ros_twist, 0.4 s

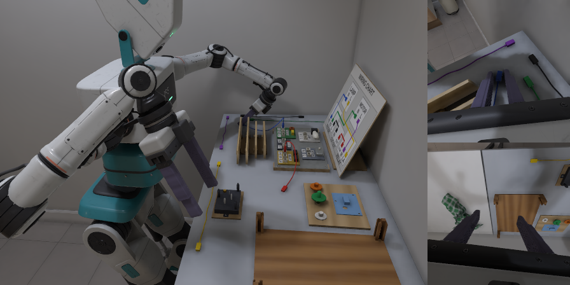R 344 -395 277, 43 -6 -90, 13 99 0, 89. L 319 521 17, -62 21 -75, 31 95 1, 26. Base. Camera 489 -945 699, -18 86 -47, 98 18 -5

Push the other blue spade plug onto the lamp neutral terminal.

right_twist: {linear: {x: 0.000, y: 0.000, z: 0.000}, angular: {x: 0.00, y: 0.00, z: 0.00}}
right_gripper: {position: 0.089}
left_twist: {linear: {x: 0.001, y: -0.001, z: -0.001}, angular: {x: 0.00, y: 0.00, z: 0.00}}
left_gripper: {position: 0.004}
cmd_vel: {linear: {x: 0.000, y: 0.000}, angular: {z: 0.000}}
